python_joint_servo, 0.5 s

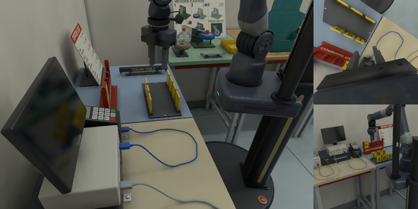R joints -32 26 84 0 71 -29, 431 229 227, -1 0 -100, -87 49 1, 43. Torso joints 556. Base. Camera 350 898 533, 10 -81 -58, -99 -13 1
arm.servo_j([-0.551, 0.448, 1.466, 0.003, 1.235, -0.505])
arm.gripper.move(0.043)
torso.move(0.556)
base.move(0.000, 0.000, 0.000)

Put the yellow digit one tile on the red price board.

arm.servo_j([-0.507, 0.582, 1.496, 0.004, 1.070, -1.080])
arm.gripper.move(0.028)
